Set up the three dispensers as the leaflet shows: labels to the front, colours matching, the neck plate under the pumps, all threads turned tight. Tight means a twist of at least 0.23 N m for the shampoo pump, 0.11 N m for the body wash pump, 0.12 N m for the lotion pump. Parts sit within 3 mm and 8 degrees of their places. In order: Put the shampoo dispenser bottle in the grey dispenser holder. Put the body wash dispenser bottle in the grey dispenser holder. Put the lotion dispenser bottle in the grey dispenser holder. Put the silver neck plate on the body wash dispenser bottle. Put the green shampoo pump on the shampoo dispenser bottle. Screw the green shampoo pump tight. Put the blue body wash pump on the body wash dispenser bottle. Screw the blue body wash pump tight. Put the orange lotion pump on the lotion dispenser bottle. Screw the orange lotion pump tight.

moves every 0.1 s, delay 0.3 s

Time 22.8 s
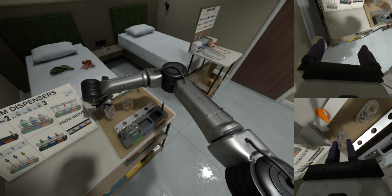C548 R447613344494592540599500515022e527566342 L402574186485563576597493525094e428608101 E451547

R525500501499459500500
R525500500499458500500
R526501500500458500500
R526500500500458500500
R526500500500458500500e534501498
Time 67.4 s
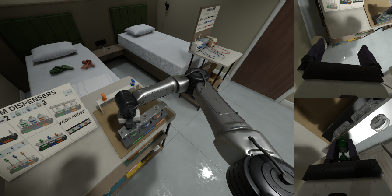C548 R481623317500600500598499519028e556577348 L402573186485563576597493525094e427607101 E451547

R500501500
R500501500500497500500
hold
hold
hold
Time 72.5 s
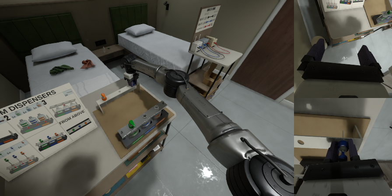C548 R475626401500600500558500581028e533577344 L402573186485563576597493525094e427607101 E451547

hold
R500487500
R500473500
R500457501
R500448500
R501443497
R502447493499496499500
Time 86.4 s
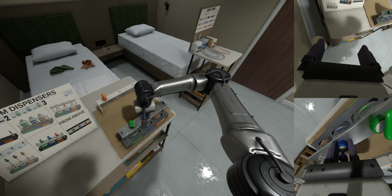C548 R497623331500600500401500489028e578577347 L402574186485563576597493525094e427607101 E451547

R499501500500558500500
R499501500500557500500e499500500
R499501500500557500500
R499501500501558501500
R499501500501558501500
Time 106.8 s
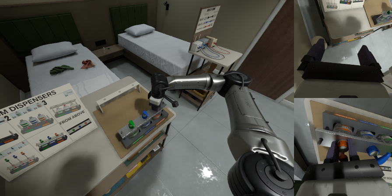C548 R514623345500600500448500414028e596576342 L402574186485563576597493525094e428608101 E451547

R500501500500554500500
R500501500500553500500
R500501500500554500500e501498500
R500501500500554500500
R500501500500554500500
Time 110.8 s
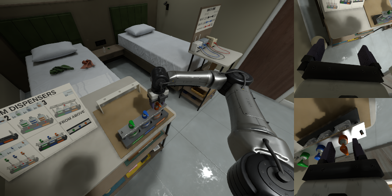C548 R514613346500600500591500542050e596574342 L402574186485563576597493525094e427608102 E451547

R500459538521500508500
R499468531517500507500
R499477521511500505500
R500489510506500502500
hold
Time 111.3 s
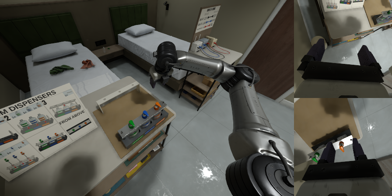C548 R514588362488595529591499542050e597568341 L402574186485563576597493525094e427607101 E451547

hold
hold
hold
hold
hold
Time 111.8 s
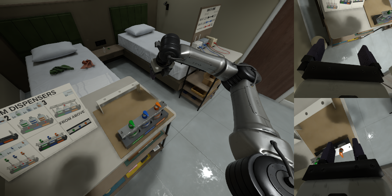C548 R514582367484591539591498542050e598567341 L402574186485563576597493525094e427607101 E451547

hold
hold
hold
hold
hold
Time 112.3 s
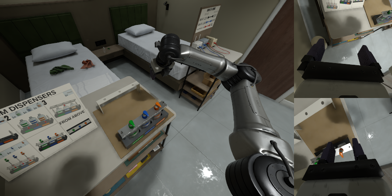C548 R514582367484591539591498542050e598567341 L402574186485563576597493525094e427607101 E451547

hold
hold
hold
hold
hold
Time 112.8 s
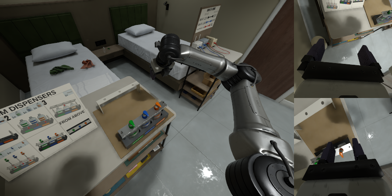C548 R514582367484591539591498542050e598567341 L402574186485563576597493525094e427607101 E451547

done
